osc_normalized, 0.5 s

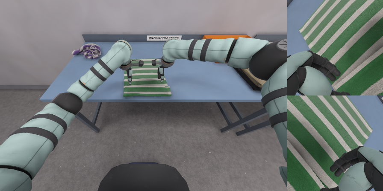R 622 -104 876, -33 -3 -94, 94 9 -33, 34, tips 13 16 104, 17 63 105, 4 62 105. L 603 79 877, -33 -3 -94, -94 -10 33, 33, tips 13 -16 105, 17 -62 105, 4 -62 105. Base. Head 0 40. Camera 193 0 1278, 60 0 -80, 0 -100 0

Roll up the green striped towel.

[-0.162, -0.021, 0.048, 0.040, -0.468, 0.006, 0.16, 0.000, 0.000, 0.000, 0.000, 0.000, 0.000, 0.000, 0.000, 0.000, -0.161, -0.019, 0.049, 0.045, -0.458, -0.002, 0.17, 0.000, 0.000, 0.000, 0.000, 0.000, 0.000, 0.000, 0.000, 0.000, 0.000, 0.000, 0.000, 0.000, 0.000]
